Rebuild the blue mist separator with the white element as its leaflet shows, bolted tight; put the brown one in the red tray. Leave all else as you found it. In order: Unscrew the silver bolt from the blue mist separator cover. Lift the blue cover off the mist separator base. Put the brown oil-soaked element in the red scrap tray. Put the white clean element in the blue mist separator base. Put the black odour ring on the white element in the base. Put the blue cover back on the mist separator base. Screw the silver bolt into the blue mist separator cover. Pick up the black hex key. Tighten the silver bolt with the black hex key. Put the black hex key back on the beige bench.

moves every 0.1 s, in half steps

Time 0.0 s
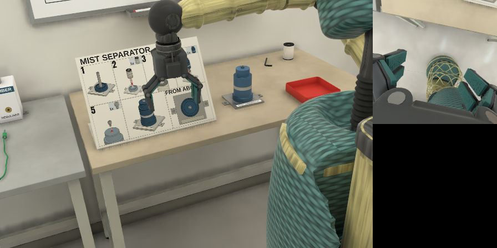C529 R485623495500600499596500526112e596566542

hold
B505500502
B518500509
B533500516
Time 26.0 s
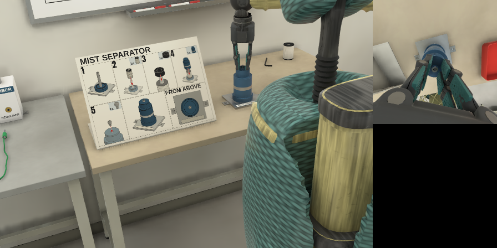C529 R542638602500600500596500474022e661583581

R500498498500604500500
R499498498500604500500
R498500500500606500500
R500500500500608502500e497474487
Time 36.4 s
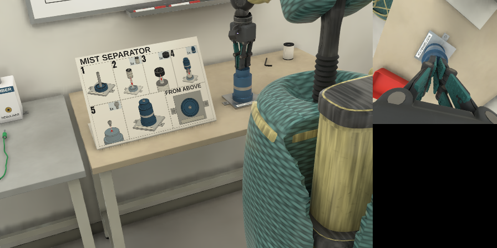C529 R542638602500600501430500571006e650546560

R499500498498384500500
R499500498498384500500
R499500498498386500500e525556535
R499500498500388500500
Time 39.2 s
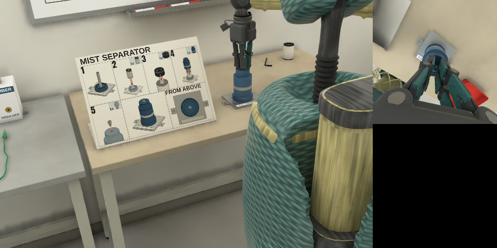C529 R541637602500600500574500567023e660591584

R500500500500500500540
R500500500500500500531
hold
hold
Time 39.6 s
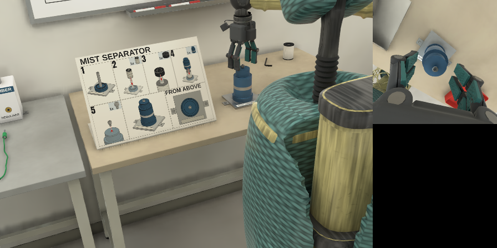C529 R541638602500600500574500567078e660591584

R500504500
R500510500
R500520500
R500528500
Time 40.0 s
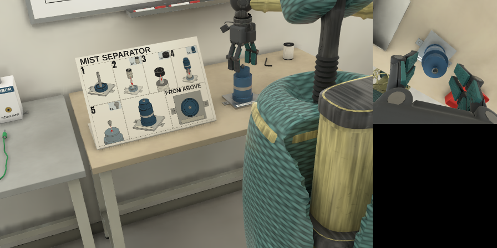C529 R542640602500600500574500567078e661592584

R500528498
R500520498
R498510500
hold
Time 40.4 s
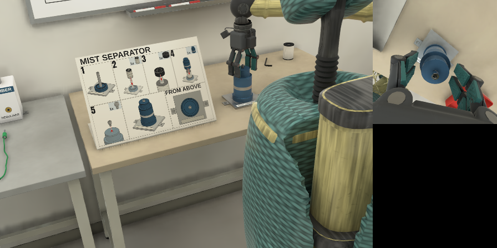C529 R542644602500600500574500567078e661594585

hold
R500498500502500500460
R500498500502500500460
R500500498500500500460
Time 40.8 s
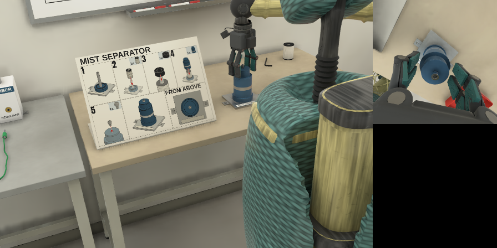C529 R542644602500600501574500567062e661594585

R500500500500500500474
hold
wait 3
R500494500
R500488500
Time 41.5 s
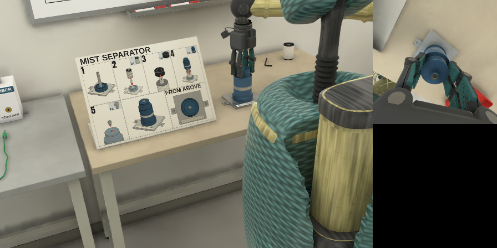C529 R542644602500600500574500567049e661594585

R499484498
R499484498
R498488500
hold
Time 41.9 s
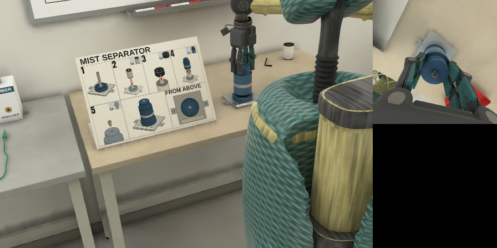C529 R542641602500600501574500567049e661592584

hold
hold
R500484498
R500468498
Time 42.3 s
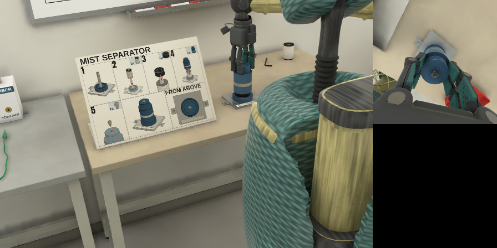C529 R542640602500600501574500567049e661592584

R499442498
R499422498
R503410495500502500500e494468490
R511414488
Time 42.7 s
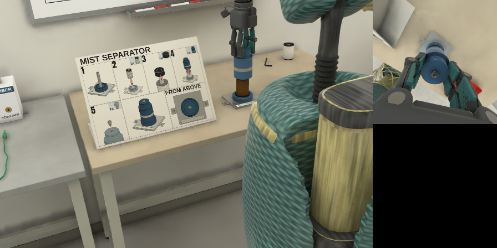C529 R542623601500600500575500566049e660586582

R523432475500504500500
R534458459500508500500
R546488445500512500500
R551516440498514500500
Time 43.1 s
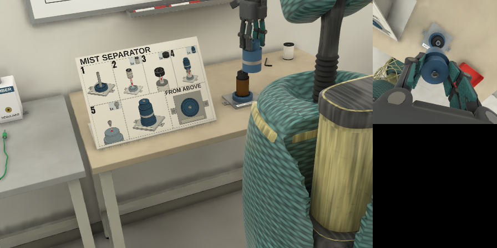C529 R550617592500600501579500561049e667582578

R548542444498514500500
R543560449498514500500
R537574455498514500500
R534580461498514500500
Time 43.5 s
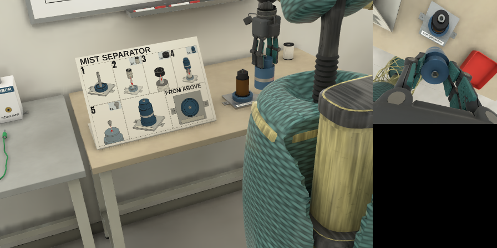C529 R559631581500600500585500553049e678587574

R526578469498512500500
R518572476498508500500e523536499
R510562486500504500500
R504550493
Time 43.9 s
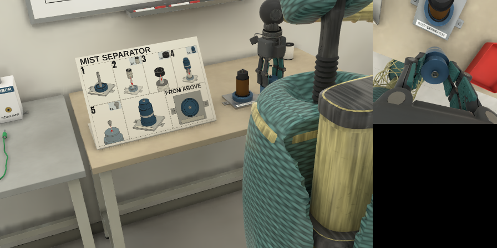C529 R563646577500600500588500548049e684594574

R501536496
R500526498
R500512500
R500504500
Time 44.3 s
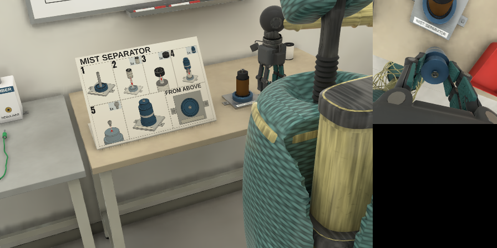C529 R563651577500600500588500548049e684597574

R498502500
hold
hold
R500498500500500500500
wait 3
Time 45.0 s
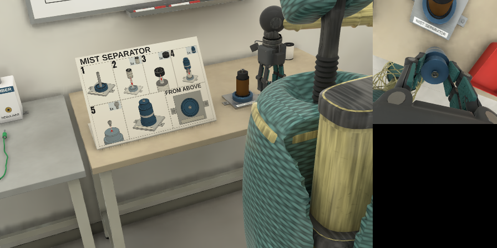C529 R563651577500600500588500548049e684597574

R498500500500500500526
hold
hold
hold
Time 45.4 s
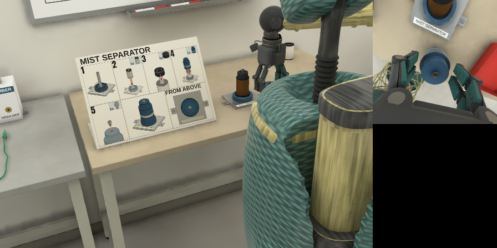C529 R563651577500600500588500548075e684596574

hold
R500490500
R498478500
R493460504500498500500
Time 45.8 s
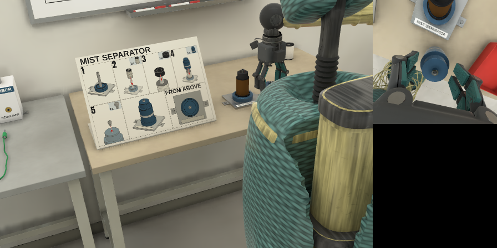C529 R563647577500600500588500548075e684596574

R487448513500496500496
R475450529500492500500
R461460544500490500500
R450476556500486500500
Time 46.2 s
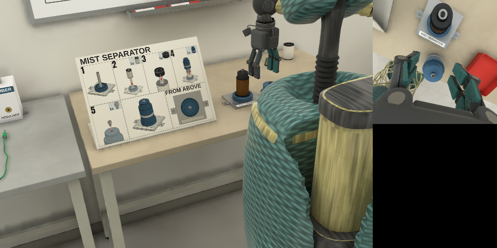C529 R557638585500600500584500554071e678591576

R443488565500482498500
R443498565500482498500e437502532
R446506561500484500500
R455520551502486500500
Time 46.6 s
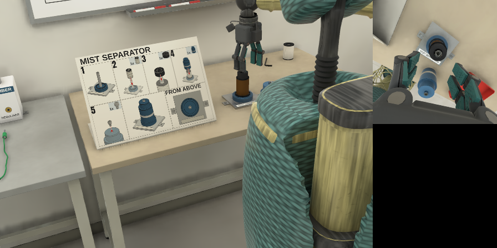C529 R545638598501600499577500564071e665590582

R467534535502490500500
R481548518
R494558509
R500556502
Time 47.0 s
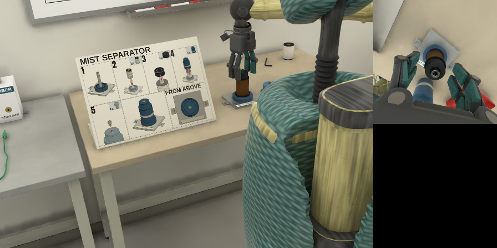C529 R542648602501600499575500566071e661594585

R500544500
R499528498
R500516498
hold
